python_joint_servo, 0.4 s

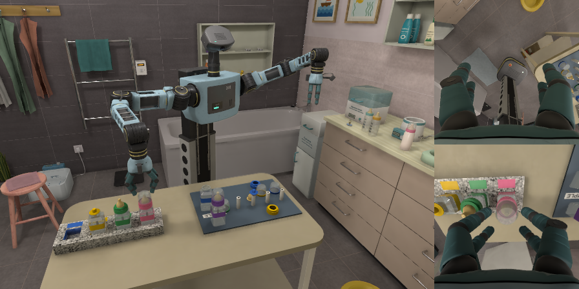R joints 64 103 -70 92 -85 85 107, 336 -592 188, 0 -1 -100, 45 89 -1, 46, tips 19 -31 131, 19 31 131, -19 31 131, -19 -31 131. L joints 130 70 -106 99 -73 110 -29, 428 364 369, 0 0 -100, 52 -86 0, 112, tips 19 66 131, 19 -66 131, -19 -66 131, -19 66 131. Torso joints 721. Base. Camera 1149 -941 757, -68 60 -42, 66 75 0
right.servo_j([1.125, 1.802, -1.221, 1.611, -1.480, 1.480, 1.860])
right.gripper.move(0.046)
right.move_thumb(0.019, -0.031, 0.131)
right.move_index(0.019, 0.031, 0.131)
right.move_middle(-0.019, 0.031, 0.131)
right.move_ring(-0.019, -0.031, 0.131)
left.servo_j([2.267, 1.218, -1.843, 1.727, -1.273, 1.912, -0.501])
left.gripper.move(0.112)
left.move_thumb(0.019, 0.066, 0.131)
left.move_index(0.019, -0.066, 0.131)
left.move_middle(-0.019, -0.066, 0.131)
left.move_ring(-0.019, 0.066, 0.131)
torso.move(0.721)
base.move(0.000, 0.000, 0.000)

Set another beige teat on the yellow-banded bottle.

right.servo_j([1.132, 1.796, -1.189, 1.696, -1.487, 1.513, 1.753])
right.gripper.move(0.024)
right.move_thumb(0.019, -0.022, 0.131)
right.move_index(0.019, 0.020, 0.130)
right.move_middle(-0.019, 0.021, 0.130)
right.move_ring(-0.019, -0.021, 0.130)
